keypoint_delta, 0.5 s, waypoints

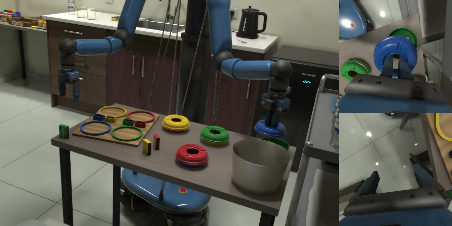R -419 585 1527, 0 100 0, 76 0 -65, 94. L 431 551 1252, 0 100 0, 60 0 -80, 18. Base. Camera 653, 3 38 92, 100 -7 0

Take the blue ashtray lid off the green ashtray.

R499500500501501500501500500 L385490501499499495499499505 B500500500
